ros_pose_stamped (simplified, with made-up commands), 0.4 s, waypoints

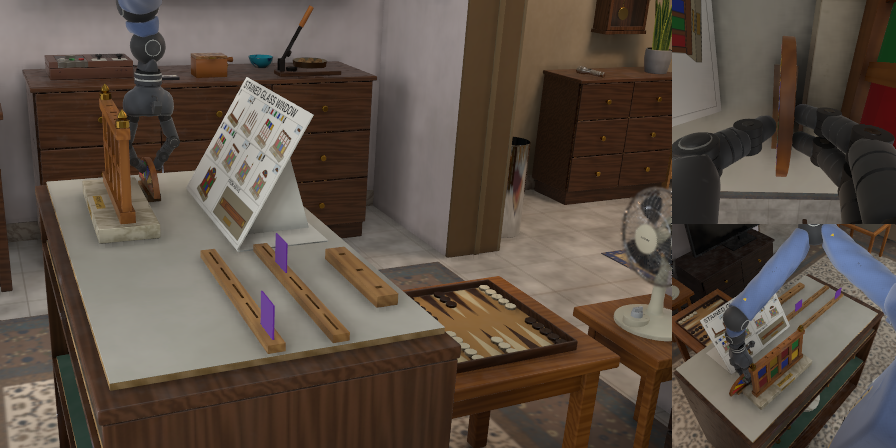R 647 104 90, -3 0 -100, -100 -2 3, 15, tips 0 -19 176, 15 18 178, -15 19 178. Base. Camera 349 -1748 610, 36 87 -34, 93 -37 4
pose: {position: {x: 0.6465, y: 0.1038, z: 0.0904}, orientation: {x: 0.714, y: -0.700, z: -0.010, w: 0.011}}
gripper: {position: 0.0153}
thumb: {thumb_x: 0.0000, thumb_y: -0.0194, thumb_z: 0.1765}
index: {index_x: 0.0152, index_y: 0.0182, index_z: 0.1783}
middle: {middle_x: -0.0152, middle_y: 0.0185, middle_z: 0.1782}
base: {forward: 0.0000, left: 0.0000, turn_left: 0.000}

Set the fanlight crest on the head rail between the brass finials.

pose: {position: {x: 0.6465, y: 0.1038, z: 0.0905}, orientation: {x: 0.713, y: -0.701, z: -0.010, w: 0.011}}
gripper: {position: 0.0000}
thumb: {thumb_x: 0.0000, thumb_y: -0.0146, thumb_z: 0.1759}
index: {index_x: 0.0152, index_y: 0.0130, index_z: 0.1778}
middle: {middle_x: -0.0152, middle_y: 0.0135, middle_z: 0.1775}
